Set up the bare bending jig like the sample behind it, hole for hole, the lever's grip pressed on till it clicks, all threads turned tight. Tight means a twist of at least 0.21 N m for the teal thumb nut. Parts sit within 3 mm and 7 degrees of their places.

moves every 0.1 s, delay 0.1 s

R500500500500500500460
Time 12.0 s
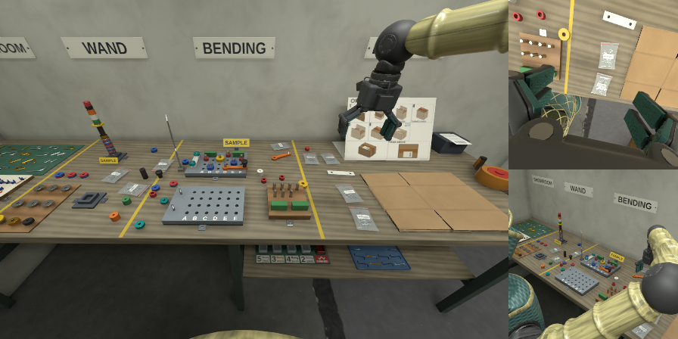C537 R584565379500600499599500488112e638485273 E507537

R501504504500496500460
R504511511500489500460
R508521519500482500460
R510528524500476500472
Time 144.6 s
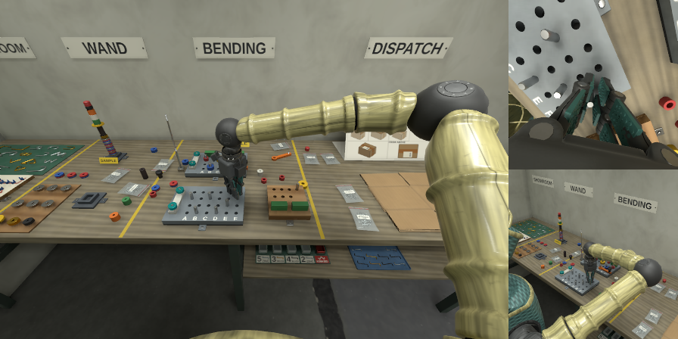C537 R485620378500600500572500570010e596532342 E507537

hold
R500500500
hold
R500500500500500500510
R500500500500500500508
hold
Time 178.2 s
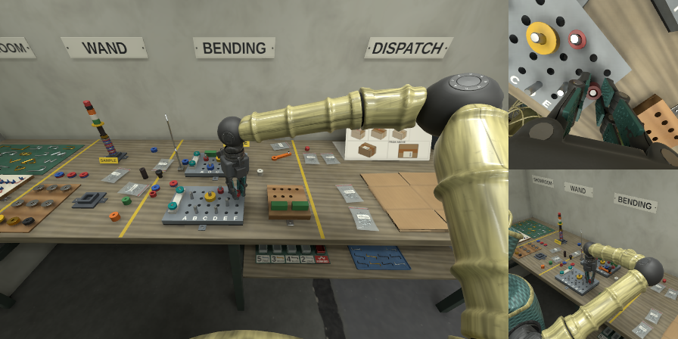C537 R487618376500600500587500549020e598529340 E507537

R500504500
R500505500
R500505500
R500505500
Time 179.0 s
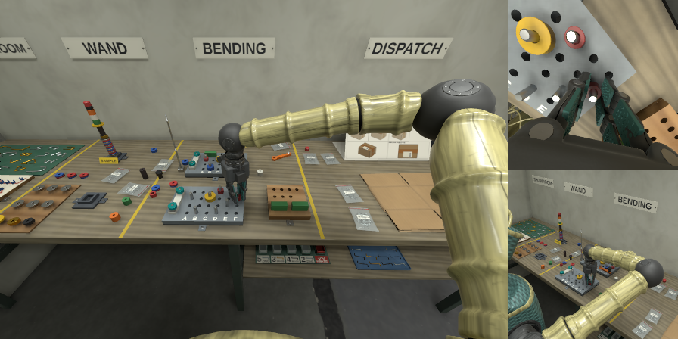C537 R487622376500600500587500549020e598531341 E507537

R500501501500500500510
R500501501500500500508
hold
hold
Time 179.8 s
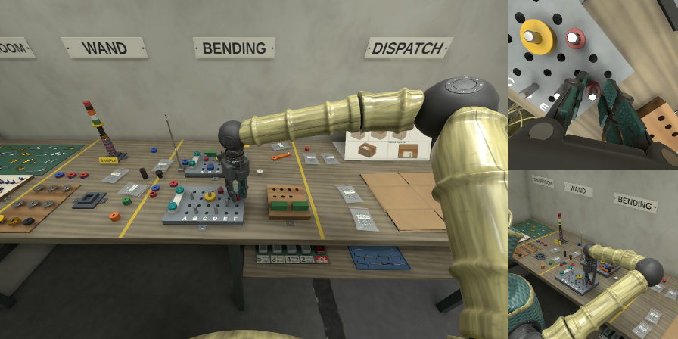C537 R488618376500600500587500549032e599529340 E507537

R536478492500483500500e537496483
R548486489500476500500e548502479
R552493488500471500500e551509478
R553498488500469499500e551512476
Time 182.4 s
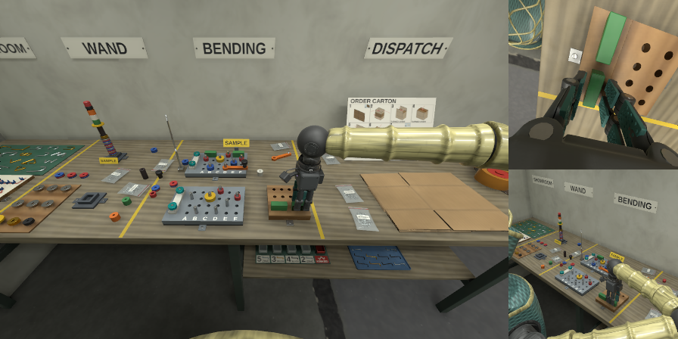C537 R542619363500600500501500600032e649542312 E507537

hold
hold
hold
hold
R499487500e501497498
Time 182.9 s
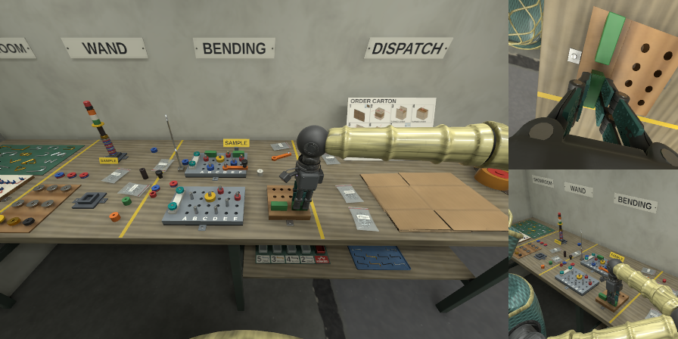C537 R542619363500600500501500600019e649542312 E507537

R495475501e497491499
R480471506e484486510
R463473513e470483522
R454477517500500500500e461483528
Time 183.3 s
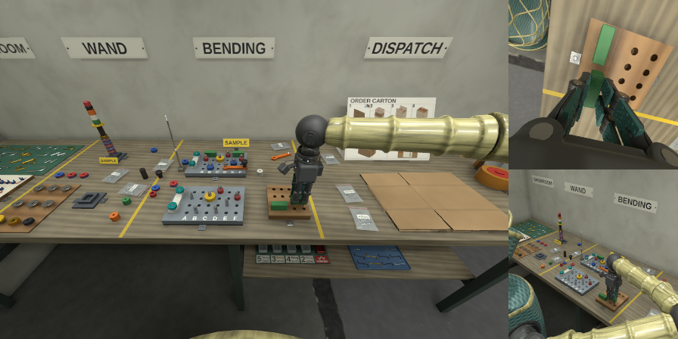C537 R538610365500600500501500600019e646538313 E507537

R448480517e460487528
R449485517e458490528
R450488517e456491526
R449491518e454494526
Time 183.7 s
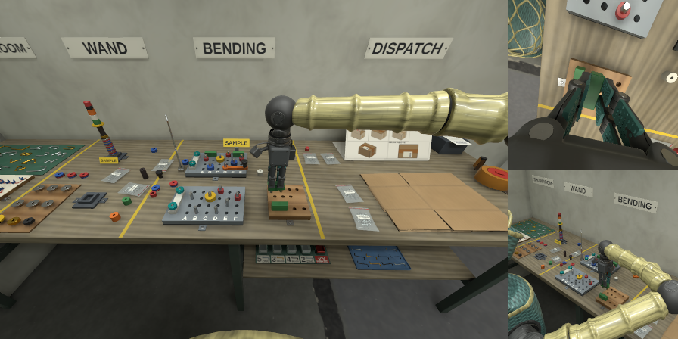C537 R518602372500600500502500600019e628531326 E507537

R449496517e453497525
R450507517e454502524
R454517516e457508522
R464524513e466512518
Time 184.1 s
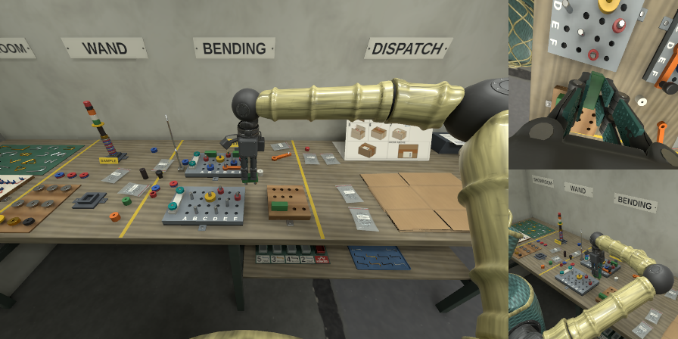C537 R493602381500600500502500600019e602531339 E507537

R475527509e476514514
R486523506
R494517503
R498508500
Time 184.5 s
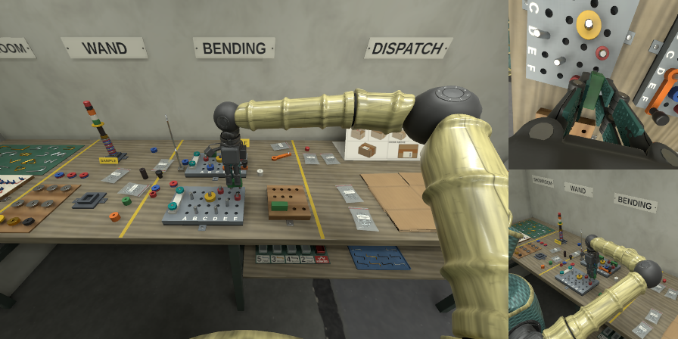C537 R483612384500600500501500600019e595536343 E507537

hold
R500500500
hold
hold
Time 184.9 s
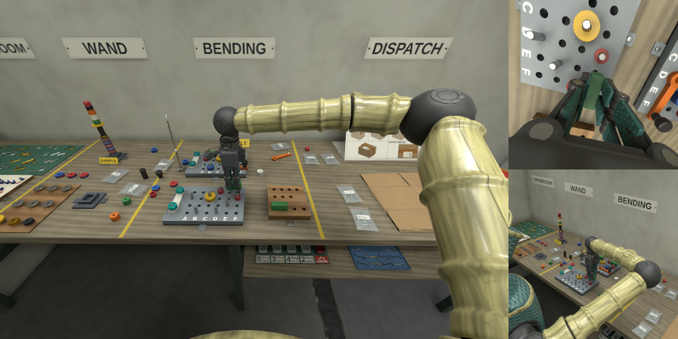C537 R483613384500600500501500600019e595536344 E507537

R499501500
R498502500
R498504500
R499504500
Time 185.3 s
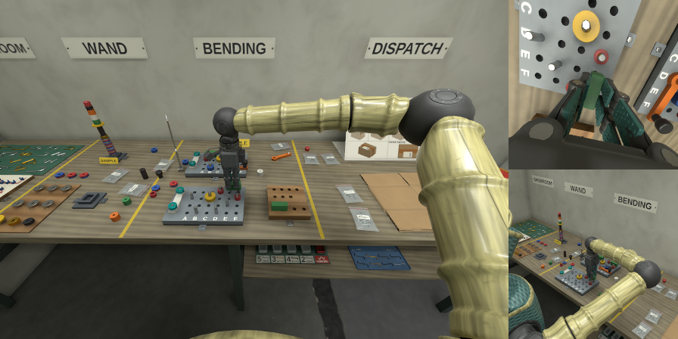C537 R483614384500600500501500600019e594536344 E507537

R500504499
R501505500
R501506500
R501507501
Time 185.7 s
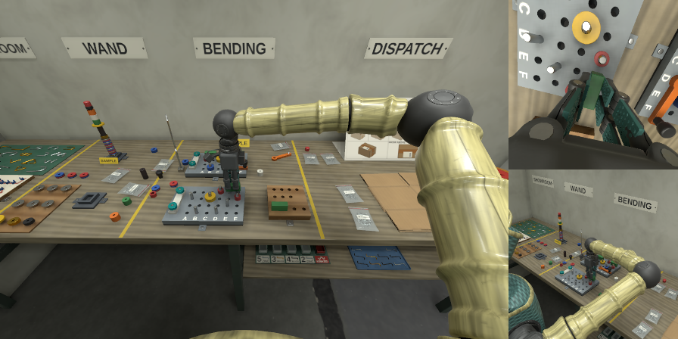C537 R482616384499600500501500600019e594537344 E507537

R501506501e499505502
R501505501
hold
hold
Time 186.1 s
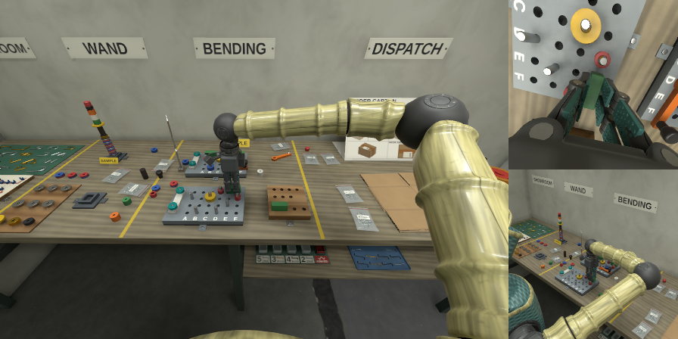C537 R482618384499600500501500600019e594539345 E507537

R500500500500500500500
hold
hold
hold
R500500500500500500510
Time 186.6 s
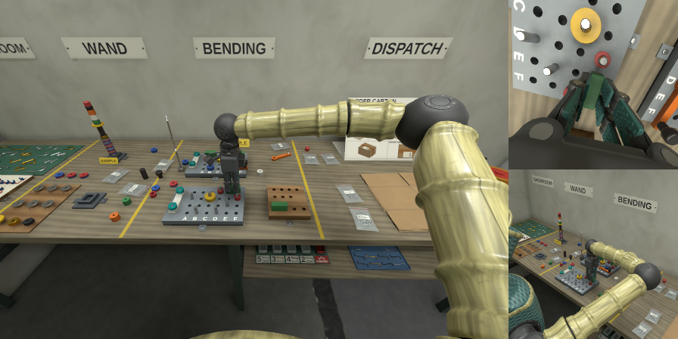C537 R482618384499600500501500600019e595539345 E507537

R500500500500500500505
hold
hold
R500499500
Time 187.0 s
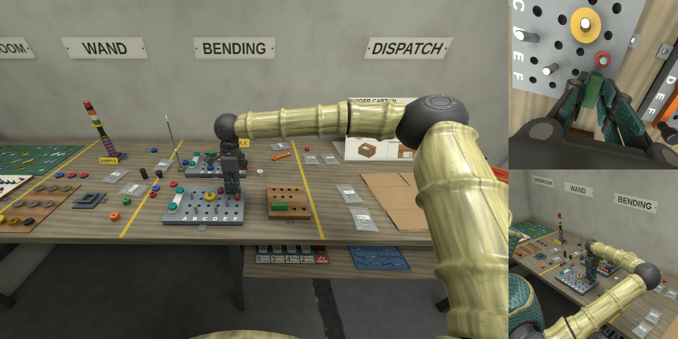C537 R482619384499600500501500600024e595539345 E507537

R502491500500500499500
R505481501
R515473504e512488492
R528471508e523491489
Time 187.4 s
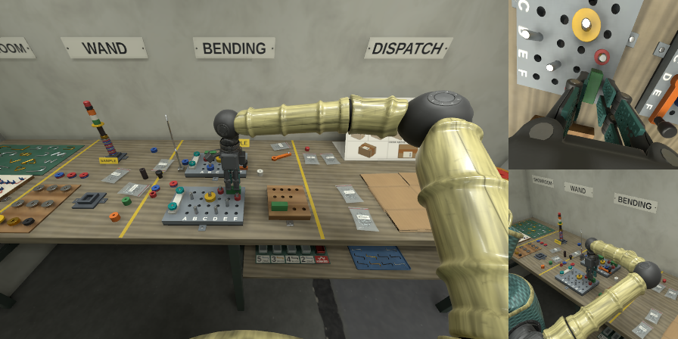C537 R484613385500600500501500600025e597535343 E507537

R539478510e531494486
R546487511e535498485
R548494513e536502485
R549498514e534504485
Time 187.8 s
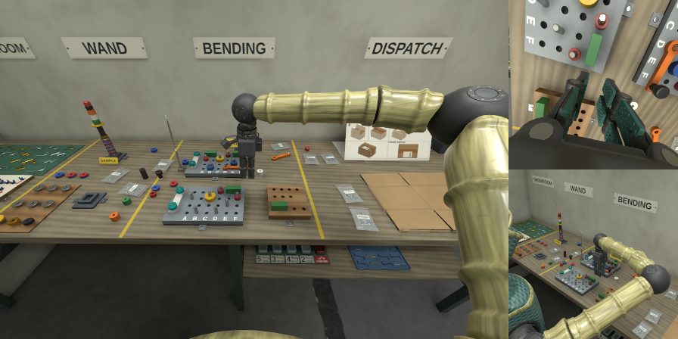C537 R500605389499600500501500600025e608534338 E507537

R546500512e531505485
R540499510e526505487
R531499508501500499500e519503490
R522500506
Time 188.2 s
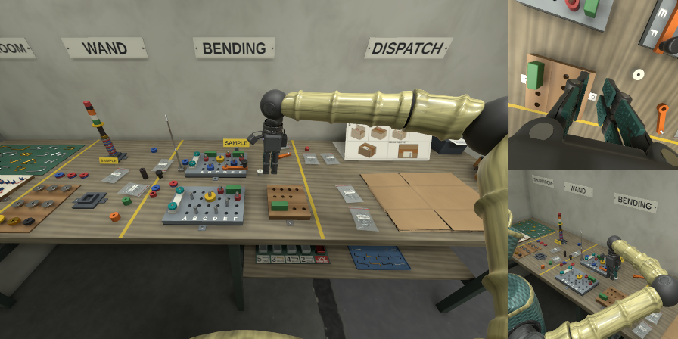C537 R521604395499600500501500600025e624536330 E507537

R512501504
hold
hold
R499499499
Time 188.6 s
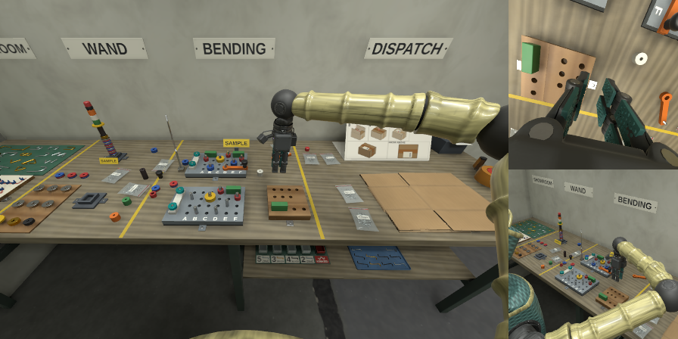C537 R526605396500600500501500600025e626537329 E507537

hold
hold
B500500501
B501500507
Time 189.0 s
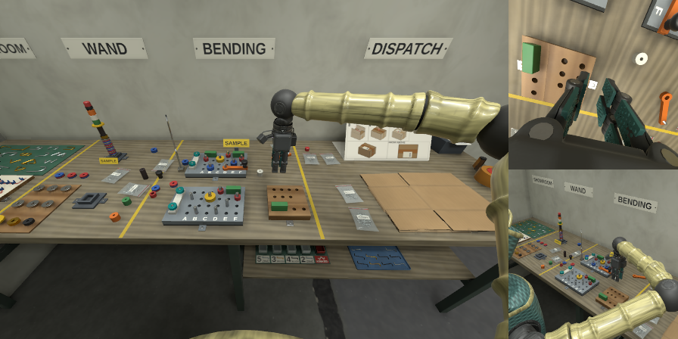C537 R526605396500600500501500600025e626536329 E507537

B502500516
B504500524
R498500501 B505500533
B506500541
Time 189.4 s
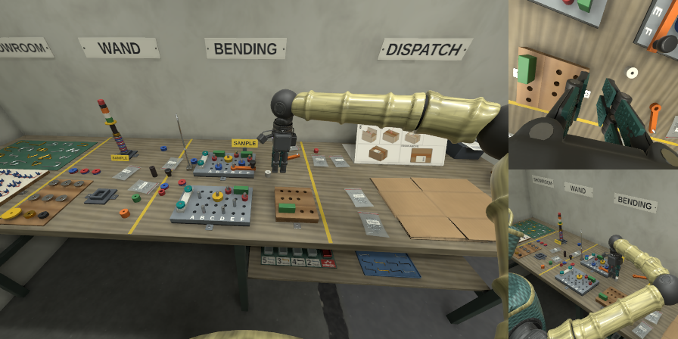C537 R526604396500600500501500600025e626536329 E507537

R498500500 B508500548
B509500556
B509501562
B510501567
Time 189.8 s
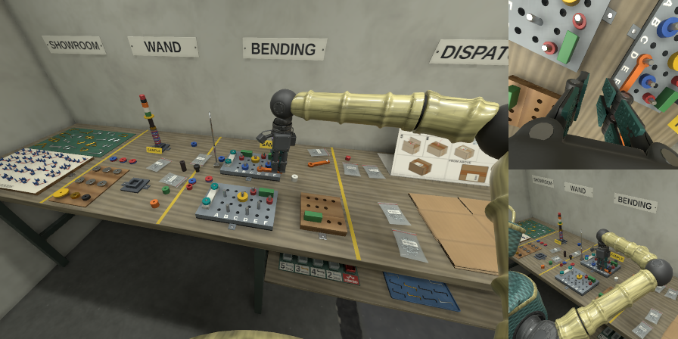C537 R525605396500600500501500600025e625536329 E507537

B512501571
R499500500 B512501575
B512501578
R498499499 B512501580
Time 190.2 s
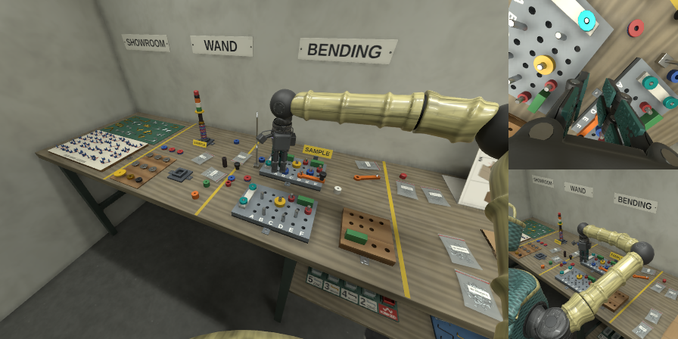C537 R525605396500600500501500600025e629536324 E507537

B513501580
B513501579
R500500500 B512501578
B511501576
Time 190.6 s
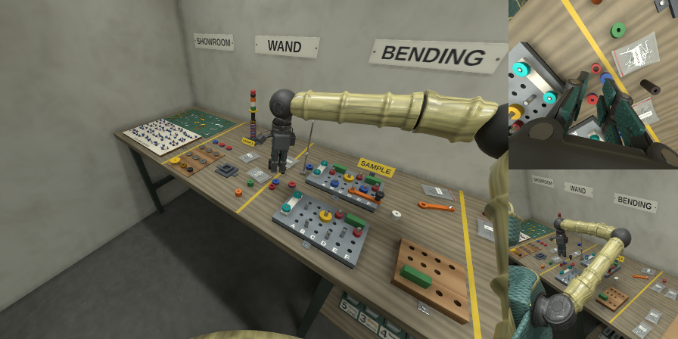C537 R525605396500600500501500600025e628536325 E507537

B511501573
B511501568
B510501563
B509501557
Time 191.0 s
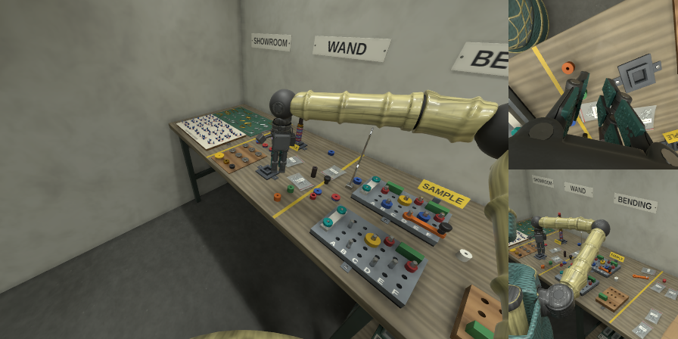C537 R525605396500600500501500600025e625536329 E507537

R500499499 B508501551
R501500500 B507501543
B505501535
R501499499 B504500527
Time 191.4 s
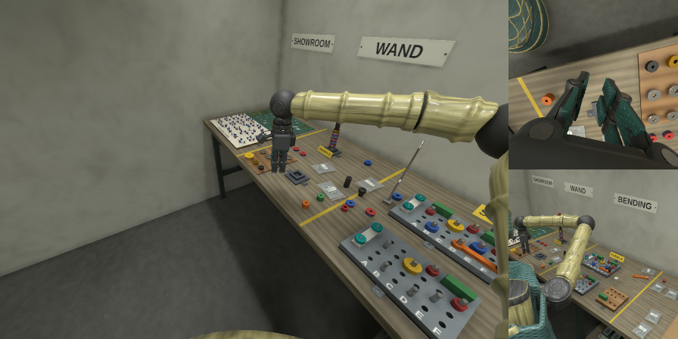C537 R525605396500600500501500600025e627536327 E507537

B503500518
B501500509
R501500500
hold
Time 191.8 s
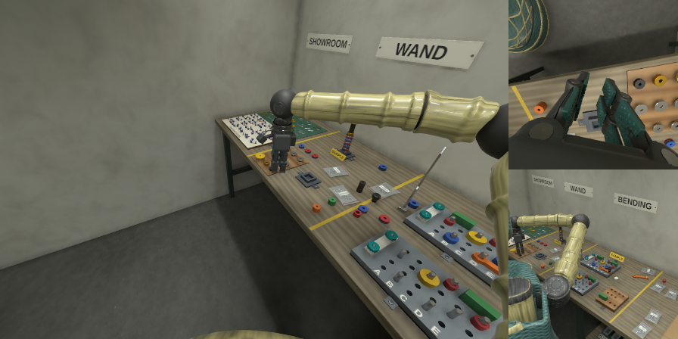C537 R526605396500600500501500600025e625536329 E507537

hold
hold
E490500
E469500
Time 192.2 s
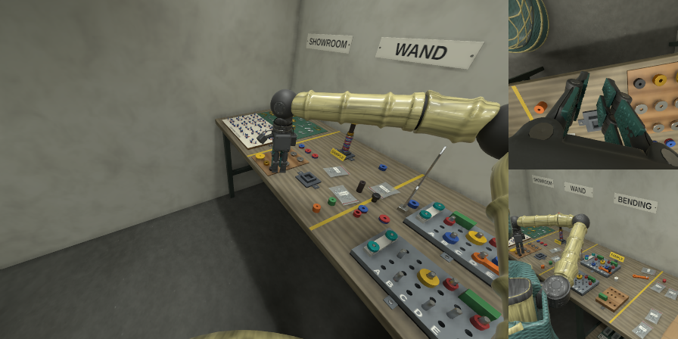C537 R524605396500600500500500600025e625536330 E506537

E446500
E439500
E453500
hold
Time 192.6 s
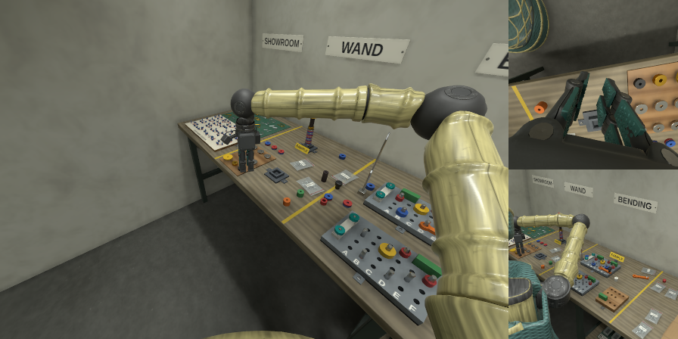C537 R486605397500600500478500598025e599536355 E494537

hold
hold
hold
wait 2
R511498506500500500520
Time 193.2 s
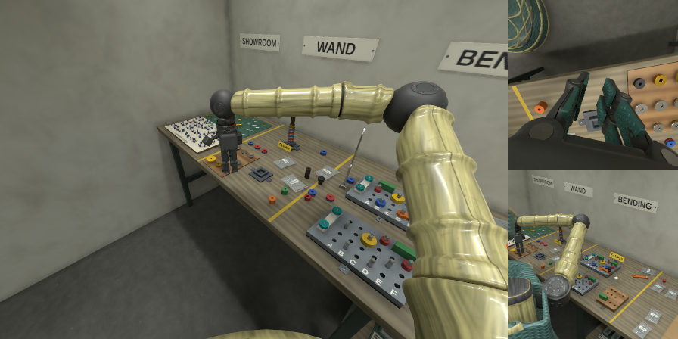C537 R480605396500600500474500597025e594536358 E491537

R523496514
R537496522500501500500e526504492
R546498527e531509491
R552500531e533509489
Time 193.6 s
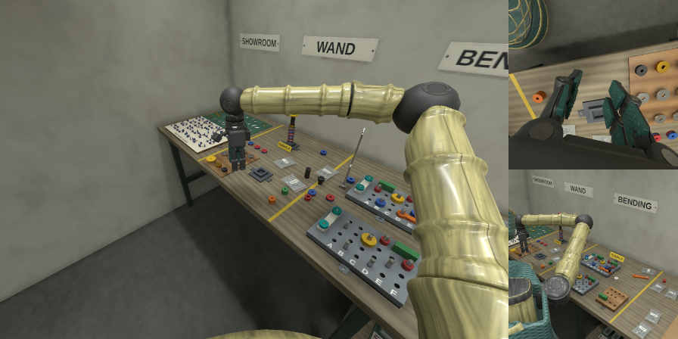C537 R489603402500600500475500597045e600537356 E491537

R553499531500501500500e532508488
R554499532e530508488
R555500533e527507488
R554500532500501499500e523507489
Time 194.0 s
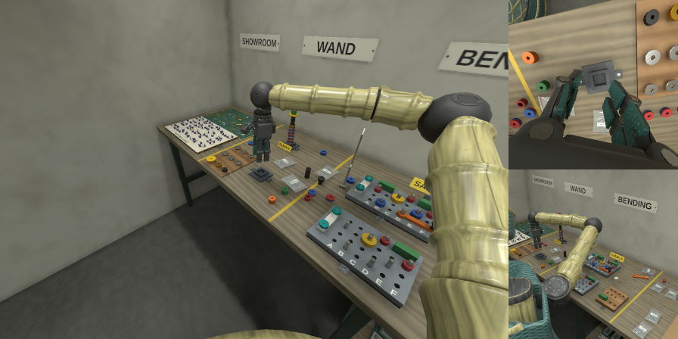C537 R513603416499600500476500597045e615541351 E491537

R555499532e521507490
R554499532e519506490
R554500532501501500500e516506492
R554500532e514508493
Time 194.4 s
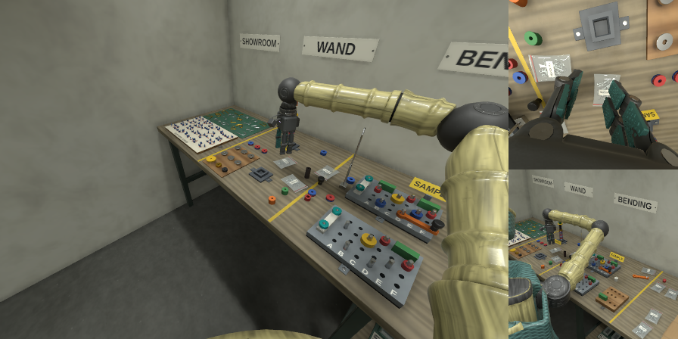C537 R540603432499600499477500597045e626545346 E491537

R554500532501501499500e510506495
R554500533e506505497
R554500532500501499500e503506500
R554502532e501507501
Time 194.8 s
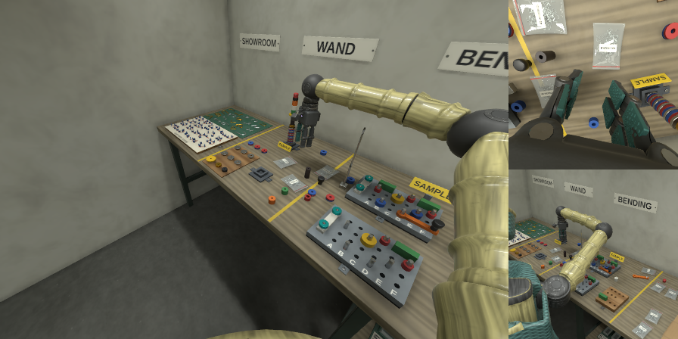C537 R562603444499600500478500598045e629547344 E491537

R553506532e498507503
R549515530501501499500e496511506
R543524527e495515507
R531531520e496515506
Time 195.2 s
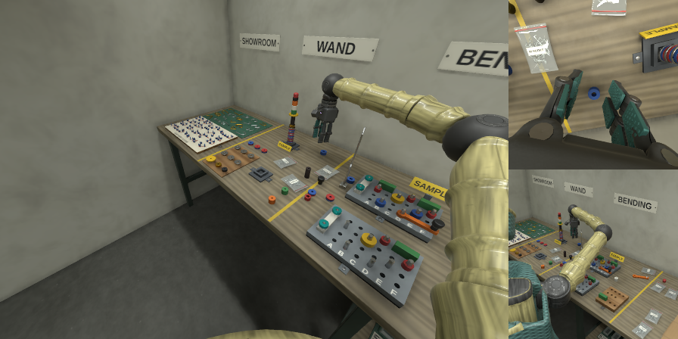C537 R588608459499600499479501598045e628553346 E491537

R517534511e499516504
R506527505
R501518502
R499508500
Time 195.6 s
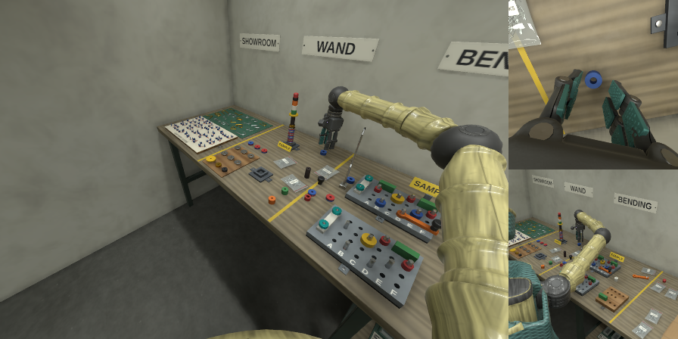C537 R595621464500600500479500598045e627558348 E491537

hold
hold
hold
hold
R498499500
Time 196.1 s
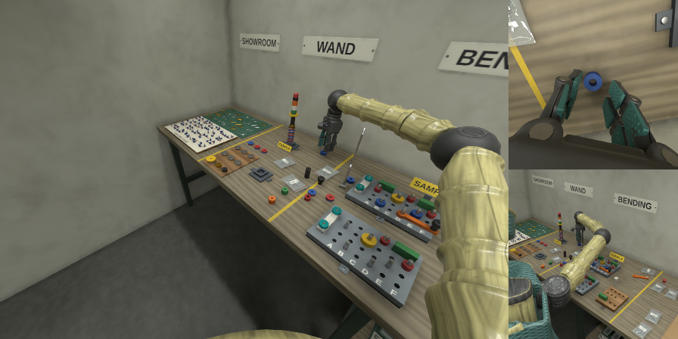C537 R595622464500600500479500598045e627558348 E491537

hold
R498499499
R499499499
hold
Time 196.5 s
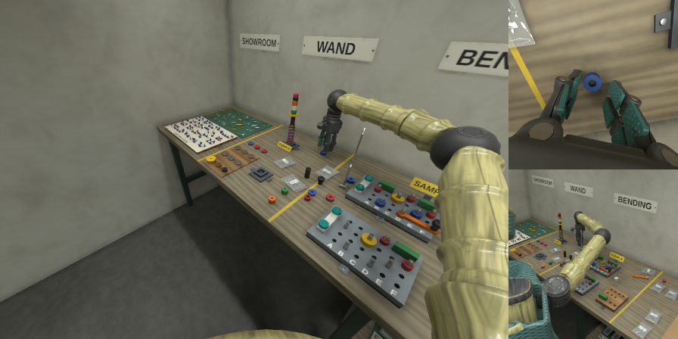C537 R595622463500600500479500598045e627558348 E491537

hold
R498505498
R497510497
R498509498
R499506499
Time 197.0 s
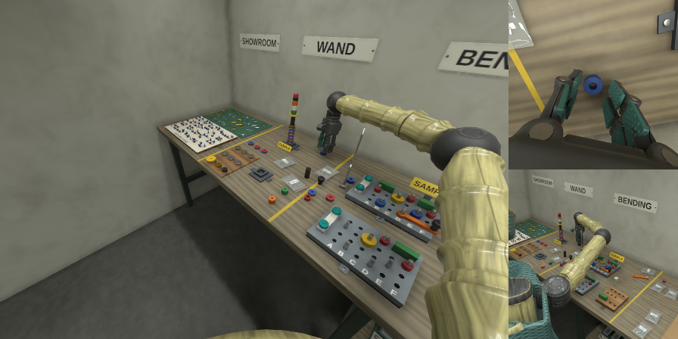C537 R594625463500600500480500598045e628559348 E491537

R499506500
R499507500
R499505500
R500502499
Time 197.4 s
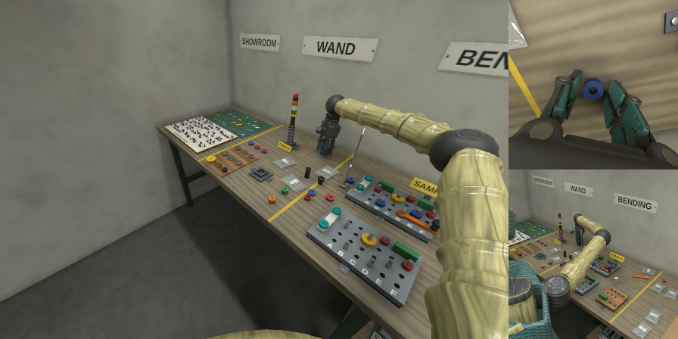C537 R594628463500600500479500598045e628560348 E491537

R500500499
R499500500500500500460
R499500500500500500460
R499499499500500500460
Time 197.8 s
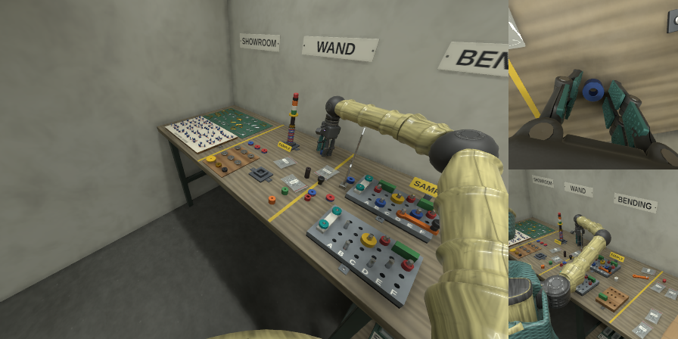C537 R594629463500600500479500598041e628560348 E491537

R500499499500500500467
R500499500
hold
hold
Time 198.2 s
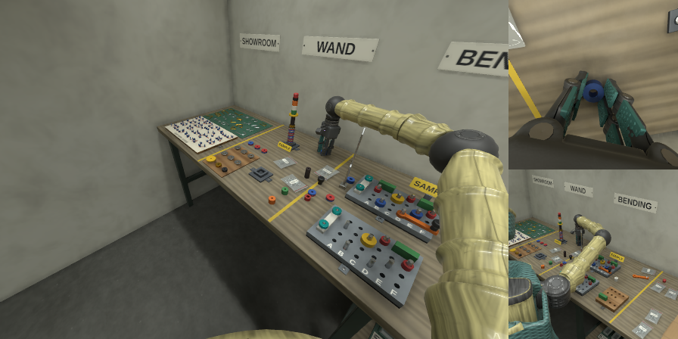C537 R594629463500600500479500598028e628560348 E491537

hold
R499486499e501498499
R497472497
R493460491
